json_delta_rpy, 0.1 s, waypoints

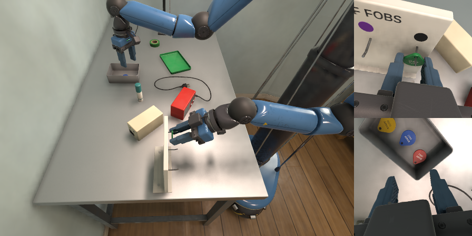R 535 -524 118, 0 0 -100, -90 -43 0, 52. L 561 -73 113, 71 -41 -57, -49 -87 1, 30. Base. Camera 738 192 615, -35 -51 -79, -85 53 4

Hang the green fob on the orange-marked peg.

{"right": {"position": {"x": 0.1, "y": 0.0, "z": -0.2}}, "left": {"position": {"x": -5.9, "y": 4.2, "z": 1.5}, "rotation": {"roll": 3.6, "pitch": 7.3, "yaw": 0.2}, "grip": 0.22}, "base": {"forward": 0.1, "left": -0.2, "turn_left": 0.0}}
